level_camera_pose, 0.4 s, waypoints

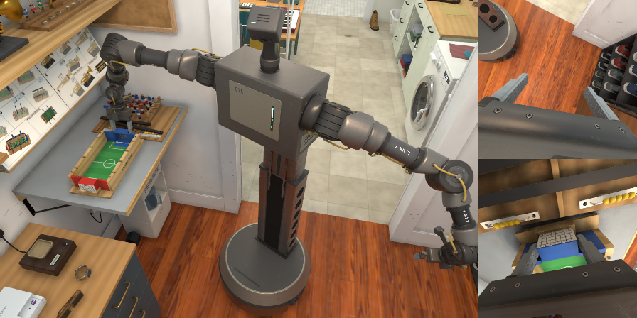R -602 1058 1304, -4 98 -21, 98 0 -19, 75. L 717 1172 655, 12 90 42, 99 -9 -10, 110. Base. Camera 2074, -1 70 72, 100 2 0
R350764576496598479598500481075 L679793414512590542599491490110 B500500500

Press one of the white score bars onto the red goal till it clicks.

R350761576496598479598500482085
